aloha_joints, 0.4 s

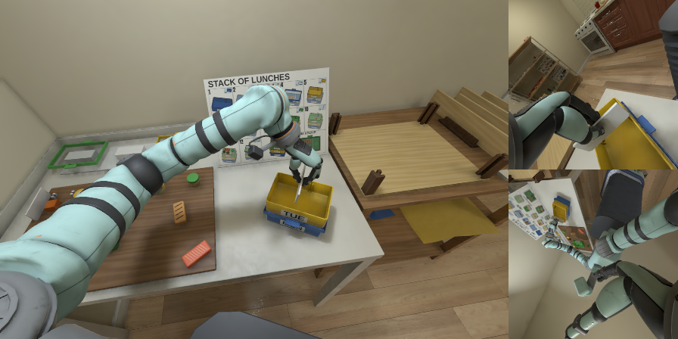R joints 142 135 -75 81 -60 152 -66, 140 -453 630, 38 83 41, -28 53 -80, 81, tips 13 -10 103, 18 89 104, 3 90 105. L joints 64 33 -40 97 112 -96 2, 466 10 174, -1 0 -100, 1 100 0, 0, tips 13 -32 104, 20 -44 105, 6 -44 105. Torso joints 247. Base. Head 16 42. Camera 136 21 570, 63 21 -75, 28 -96 -4
[1.121, 0.580, -0.701, 1.687, 1.959, -1.672, 0.042, 0.00, 0.013, -0.032, 0.104, 0.020, -0.044, 0.105, 0.006, -0.044, 0.105, 2.471, 2.357, -1.316, 1.409, -1.051, 2.649, -1.148, 1.00, 0.013, -0.010, 0.103, 0.018, 0.089, 0.104, 0.003, 0.090, 0.105, 0.247, 0.000, 0.000, 0.000, 0.281, 0.727]

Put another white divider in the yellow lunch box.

[1.124, 0.479, -0.725, 1.560, 1.928, -1.659, -0.099, 0.00, 0.013, -0.045, 0.099, 0.017, -0.035, 0.102, 0.005, -0.037, 0.101, 2.470, 2.357, -1.314, 1.412, -1.047, 2.645, -1.143, 1.00, 0.013, -0.010, 0.103, 0.018, 0.089, 0.104, 0.003, 0.090, 0.105, 0.246, 0.000, 0.000, 0.000, 0.280, 0.726]
